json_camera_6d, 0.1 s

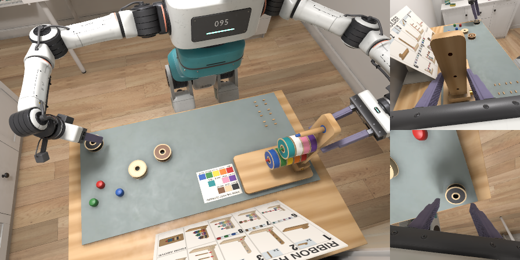R -383 24 814, 10 16 98, -96 -23 14, 79. L 367 25 672, -79 46 40, -25 -85 47, 60. Base. Camera 799, -1 -48 -88
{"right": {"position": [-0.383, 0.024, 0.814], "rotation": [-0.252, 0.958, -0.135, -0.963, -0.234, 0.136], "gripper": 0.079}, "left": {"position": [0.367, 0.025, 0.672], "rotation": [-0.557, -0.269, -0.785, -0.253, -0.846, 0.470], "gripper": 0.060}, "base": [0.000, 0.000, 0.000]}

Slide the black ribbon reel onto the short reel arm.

{"right": {"position": [-0.382, 0.026, 0.818], "rotation": [-0.252, 0.958, -0.135, -0.963, -0.234, 0.134], "gripper": 0.079}, "left": {"position": [0.367, 0.025, 0.672], "rotation": [-0.557, -0.270, -0.786, -0.254, -0.845, 0.470], "gripper": 0.050}, "base": [0.000, 0.000, 0.000]}
